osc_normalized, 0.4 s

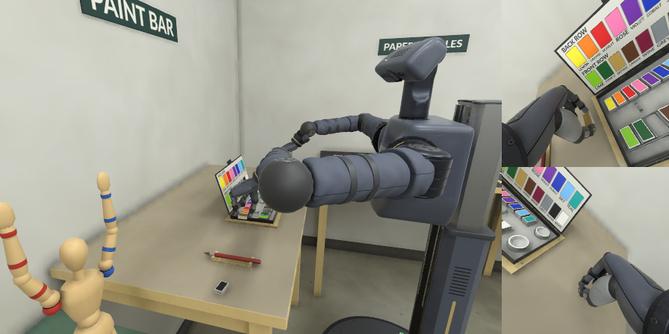R 495 -313 66, 5 1 -100, 97 25 5, 0, tips 14 37 123, 19 48 125, 6 44 68, -10 41 61, -21 40 55. L 516 144 49, 5 0 -100, -99 -9 -5, 15, tips 15 -25 125, 15 -66 126, 7 -44 64, -10 -42 58, -21 -41 52. Camera 226 866 433, 33 -90 -28, -94 -34 -1

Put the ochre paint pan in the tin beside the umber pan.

[0.000, 0.000, 0.000, 0.000, 0.000, 0.000, 1.00, 0.000, 0.000, 0.000, 0.000, 0.000, 0.000, 0.000, 0.000, 0.000, 0.000, 0.000, 0.000, 0.000, 0.000, 0.000, -0.229, -0.541, -0.035, 0.003, -0.005, -0.012, 0.99, 0.000, 0.000, 0.000, 0.000, 0.000, 0.000, 0.000, 0.000, 0.000, 0.000, 0.000, 0.000, 0.000, 0.000, 0.000]
